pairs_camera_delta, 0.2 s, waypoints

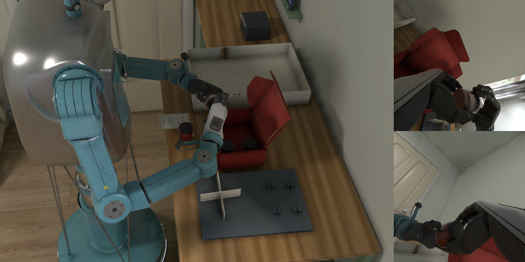R 58 -80 1460, 4 -38 92, 38 -85 -37, 46, tips 15 13 124, 21 74 125, 4 74 125. L 51 -93 1496, 10 52 -85, -94 -23 -26, 52, tips 15 -12 125, 21 -80 125, 3 -79 125. Base. Camera 2049, 1 -68 -73

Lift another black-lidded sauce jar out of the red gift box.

R: position x=+0 y=+0 z=-1 rotation rx=+0.1 ry=+0.0 rz=+0.0 grip=-15 thumb thumb_x=+1 thumb_y=+17 thumb_z=-2 index index_x=-1 index_y=-10 index_z=-2 middle middle_x=+0 middle_y=-6 middle_z=-1 | L: position x=+0 y=+0 z=+0 grip=+5 thumb thumb_x=+0 thumb_y=+2 thumb_z=+0 index index_x=+0 index_y=-2 index_z=+0 middle middle_x=+1 middle_y=-4 middle_z=+0 | base forward=+0 left=+0 turn_left=+0.0
